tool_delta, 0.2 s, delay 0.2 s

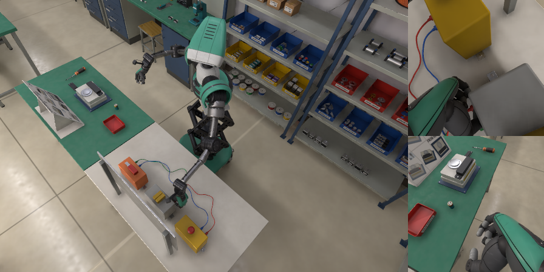R -414 1341 1423, 1 82 -57, -68 42 60, 15, tips 17 26 106, 17 68 108, 7 43 74, -10 40 66, -21 39 59. L -114 1525 590, -51 81 29, -62 -58 53, 0, tips 18 -35 106, 19 -56 107, 7 -45 63, -10 -43 56, -22 -42 51. Base. Camera 1566, 4 81 58, 100 -5 0

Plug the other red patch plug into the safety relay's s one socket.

R500500500500500500501t500500500i500501500m500500500r500500500l500500500 L496502494500500500503t500503501i500498500m500501501r500500500l500500500 B500500500
